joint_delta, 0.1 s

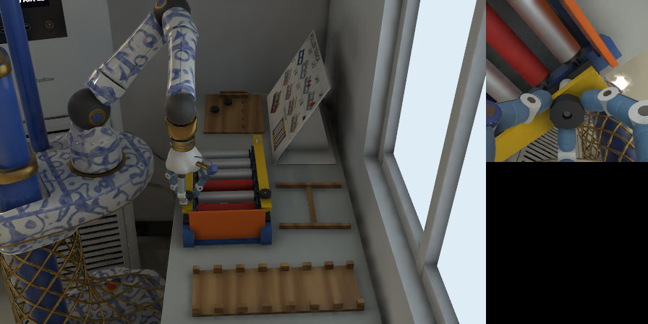R joints -4 48 -91 130 55 65 68, 196 -298 114, 1 0 -100, -99 11 -1, 31, tips 0 -24 146, 21 11 145, -19 11 145. Torso joints 493. Base. Camera -302 -1437 1071, 41 71 -57, 87 -50 0

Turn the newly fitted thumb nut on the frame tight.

R502442531497454454283503t500499500i501500500m499501500 T501 B500500500
